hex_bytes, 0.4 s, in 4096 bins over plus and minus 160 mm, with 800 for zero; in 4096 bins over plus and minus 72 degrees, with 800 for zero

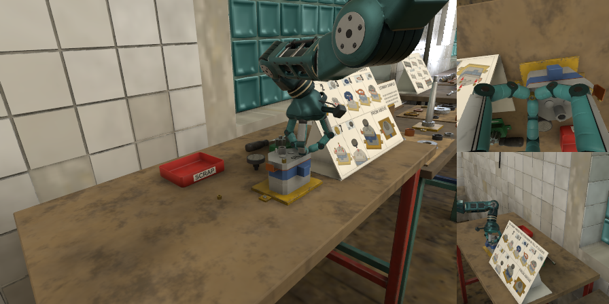R 178 258 665, 0 100 0, -100 0 -7, 11, tips 0 -15 135, 11 6 135, -13 7 135. Base. Camera 346, -3 34 94, 100 8 0

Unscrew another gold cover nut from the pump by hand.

8027FF7FE8027F6BAFF4B80082D80F7E47F481B8267E980E800800800
